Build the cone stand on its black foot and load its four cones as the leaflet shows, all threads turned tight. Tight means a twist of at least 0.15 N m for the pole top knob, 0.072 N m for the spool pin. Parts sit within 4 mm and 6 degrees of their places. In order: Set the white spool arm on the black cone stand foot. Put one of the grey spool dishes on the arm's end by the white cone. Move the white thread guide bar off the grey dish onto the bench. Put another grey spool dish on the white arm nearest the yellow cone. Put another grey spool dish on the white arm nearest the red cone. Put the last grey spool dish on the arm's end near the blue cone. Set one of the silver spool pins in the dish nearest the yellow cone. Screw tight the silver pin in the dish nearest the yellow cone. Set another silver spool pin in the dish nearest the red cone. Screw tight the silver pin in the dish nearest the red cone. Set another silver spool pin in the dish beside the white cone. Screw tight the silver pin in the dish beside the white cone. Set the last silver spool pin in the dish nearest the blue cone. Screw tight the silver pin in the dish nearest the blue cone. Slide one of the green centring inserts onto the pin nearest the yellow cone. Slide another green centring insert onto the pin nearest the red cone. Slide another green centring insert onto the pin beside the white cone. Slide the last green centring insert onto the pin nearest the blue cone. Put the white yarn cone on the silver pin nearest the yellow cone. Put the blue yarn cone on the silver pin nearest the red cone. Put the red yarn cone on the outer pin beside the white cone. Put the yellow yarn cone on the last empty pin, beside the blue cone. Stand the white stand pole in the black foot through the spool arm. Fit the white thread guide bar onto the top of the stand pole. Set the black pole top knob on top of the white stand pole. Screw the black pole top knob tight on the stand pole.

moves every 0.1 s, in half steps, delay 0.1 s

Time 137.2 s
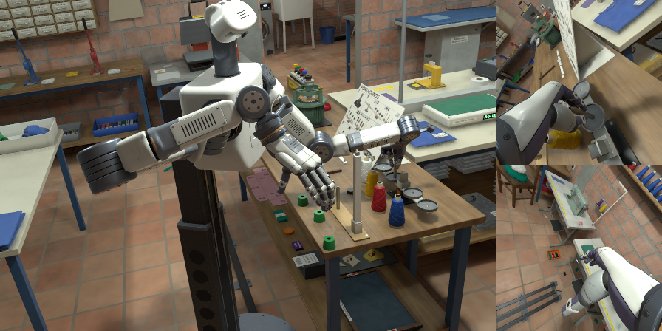C526 R517624466500600500582500443096t515488623i521606624m504606625r487607622l472604602e417596465 L626715664500600500505500400004t516464624i524445626m506445625r490460563l479460557e545681647

L498500500500612500500t501486495i498508497m499506497r500500497l500500498
L500500500500612498500t501485495i498509497m499507497l500500498
L500500500500612498500t501483494i498510496m499508496r500500497l500500498e430506603
L500500500500612498500l500499498
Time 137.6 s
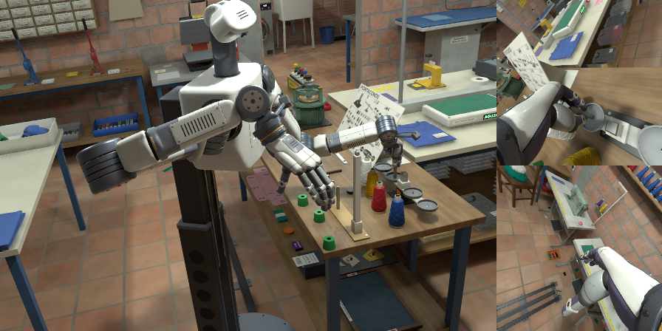C526 R517624467500600500582500443096t515488623i521606624m504606625r487607622l472604602e417596465 L625715665500600500443500418003t516463624i524445626m506445625r491460560l479460555e534686660

L500500500500612500500r499499497l500499498
L500498500500610500500l500499498
L500498500500610500500
L502498500498610498500
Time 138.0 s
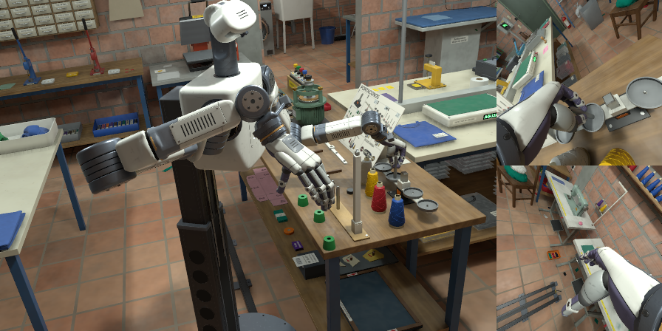C526 R517624467500600500582500443096t515488623i521606624m504606625r487607622l472604602e417596465 L625715665500600501402500479002t516463624i525446625m505445625r490459557l478459553e524682680

L502498500498610498500i497508497r500499499l500499498
L502498500498608498500
L502498500500606500500
L502498498500608500500r500498499e558462505
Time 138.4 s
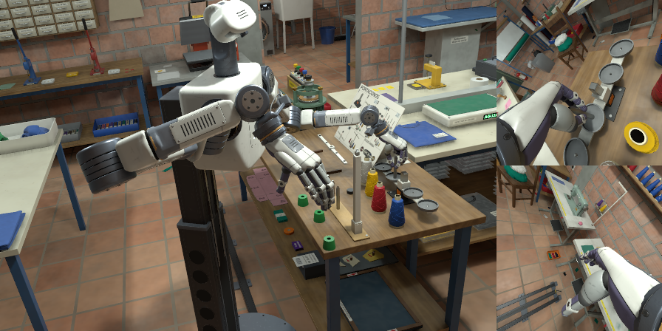C526 R517624467500600500582500443096t515488623i521606624m504606625r487607622l472604602e417596465 L625715665500600501418500557002t516463624i524446625m505445625r490458556l478458551e528666699

L502498498498610500500
L502500498498612500500
L500498498498612500500
L499498496500612500500
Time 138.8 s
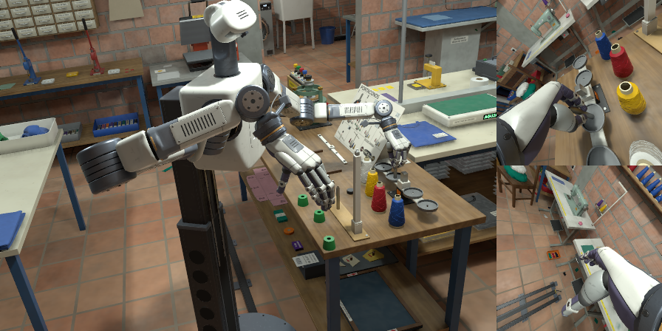C526 R517624467500600500582500443096t515488623i521606624m504606625r487607622l472604602e417596465 L626715665501600500477500597002t516463624i524446625m505445625r490457556l478458550e543661694

L499498496500608500500
L499498496500576500500
hold
hold
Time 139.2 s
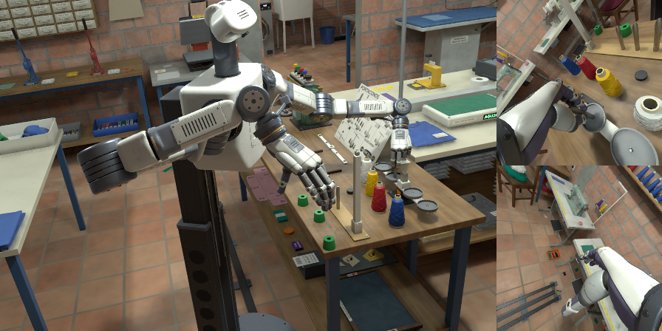C526 R517624466500600500582500443096t515488623i521606624m504606625r487607622l472604602e417596465 L626715665501600499528500596002t518463624i524445626m505447624r490457556l478458550e557655684

Lm500505497
hold
L500500498
Lt499486495i498508497m500504498
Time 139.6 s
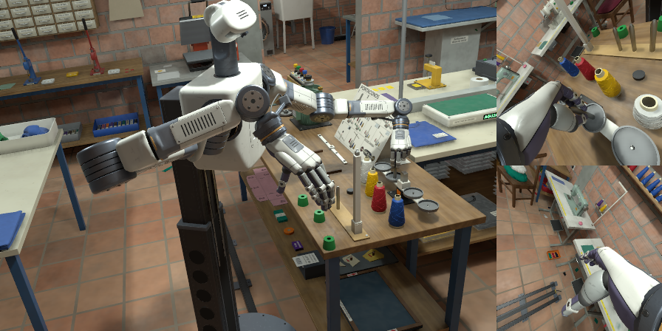C526 R517624467500600500582500443096t515488623i521606624m504606625r487607622l472604602e417596465 L626715665501600500529500596002t518463624i524445626m505447624r490457556l478458550e557655684

L500500498500498500500t499495498i499503499m500501499
L500500498500494500500t500501500i500499500m500499500
L500500498500486500500t500503500i500497500m500497500
L500500500500474500500t500504500i500495500m500495500
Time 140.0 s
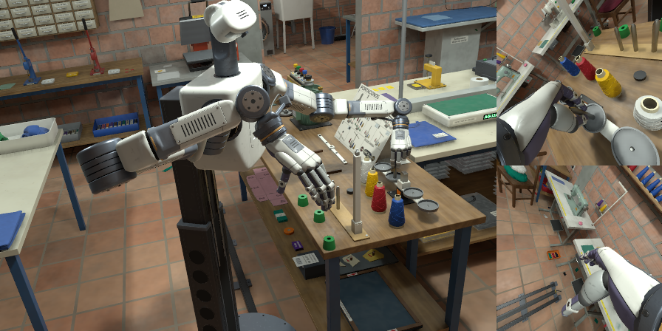C526 R517624467500600500582500443096t515488623i521606624m504606625r487607622l472604602e417596465 L625715664501600500525500597006t518466625i524444626m505446625r490457556l478458550e556656685

L500500500500442500500t499505500i500492500m500492501r500501502l500501501
L500500500500410500500t498504500i500495500m501494501r500502506l501502505
L498500500500392500500t498501500r500502504l500502504
L498498502498386500500i499500500r500502506l501501506
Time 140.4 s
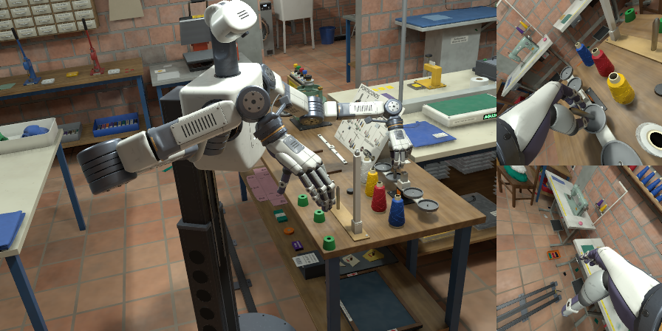C526 R517624467500600500582500443096t515488623i521606624m504606625r487607622l472604602e417596465 L626715664500600501474499596017t516470625i524437626m506438625r490459560l478460554e542662694

L498498500498386498500t499498500r500501505
L500500498498388498500r500501505l501501504e419540511
L500500498500390498500r500500502l500500502e434554484
L500502498500390500500r500500501
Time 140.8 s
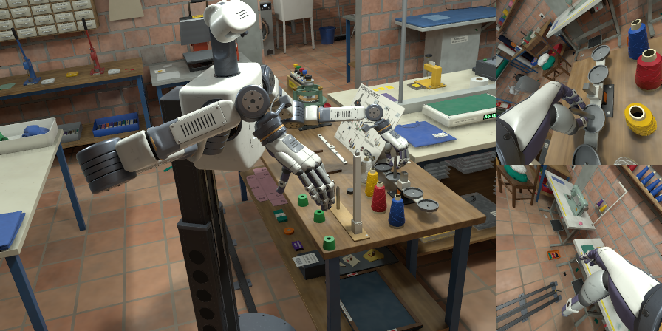C526 R517624467500600500582500443096t515488623i521606624m504606625r487607622l472604602e417596465 L625715664500600500415500553015t515469625i523438626m506438625r490460565l479461559e527669697

L502500500500388500500r500500501l500500501e469564443
L502500500500388500500
L502500500500414500500
L502498500502456500500
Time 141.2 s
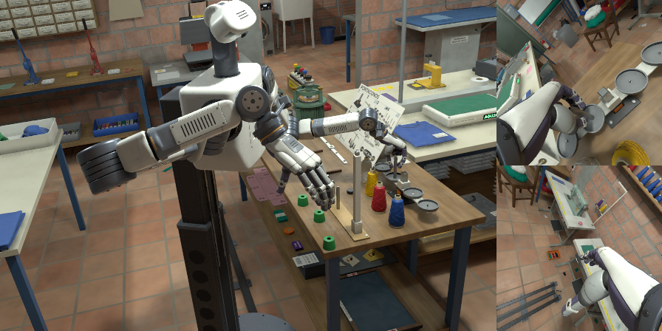C526 R517624467500600500582500443096t515488623i521606624m504606625r487607622l472604602e417597465 L625714664501600499401500486015t515468625i523438626m506438625r490460566l479461560e522680685

hold
hold
hold
hold
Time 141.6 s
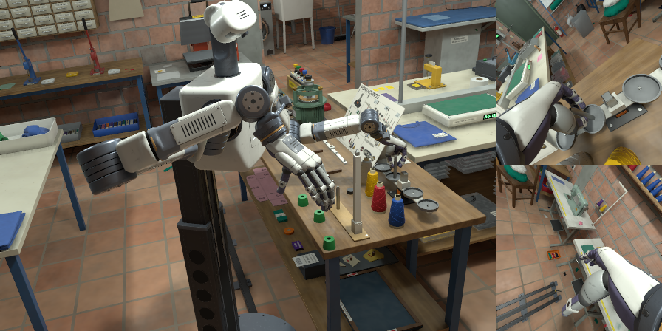C526 R517624467500600500582500443096t515488623i521606624m504606625r487607622l472604602e417597465 L625714665501600500402501481015t515468625i523438626m506438625r490460566l479461560e523681684

hold
L500502498
L498502498
hold
